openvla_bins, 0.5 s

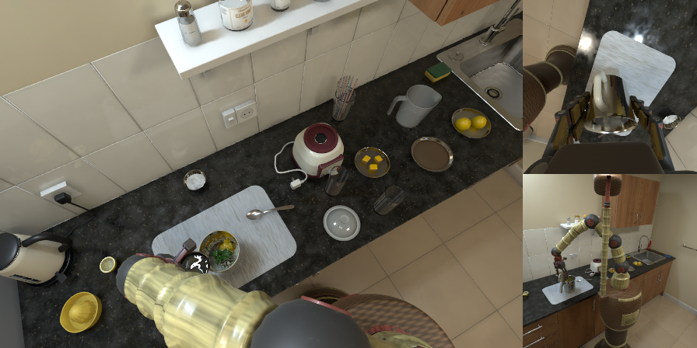R -190 278 809, 16 30 94, -80 -52 30, 79. Base. Camera 1062, -5 -42 -90

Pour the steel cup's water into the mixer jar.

127 128 130 87 100 143 134 128 128 128
